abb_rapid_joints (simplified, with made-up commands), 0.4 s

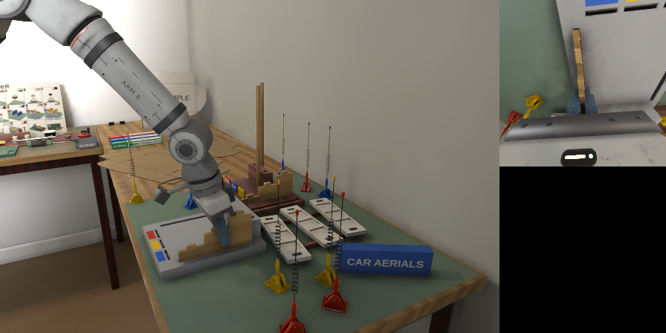R joints 29 45 95 12 27 -33, 619 -284 49, 25 -3 -97, 11 99 0, 7. Torso joints 479. Base. Camera 326 -867 431, 50 80 -33, 85 -53 -1
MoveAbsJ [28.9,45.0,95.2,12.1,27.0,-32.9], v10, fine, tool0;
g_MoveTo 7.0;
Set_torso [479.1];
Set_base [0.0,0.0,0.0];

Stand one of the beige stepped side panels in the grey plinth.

MoveAbsJ [28.9,46.2,95.0,12.6,26.0,-33.5], v30, fine, tool0;
g_MoveTo 0.2;
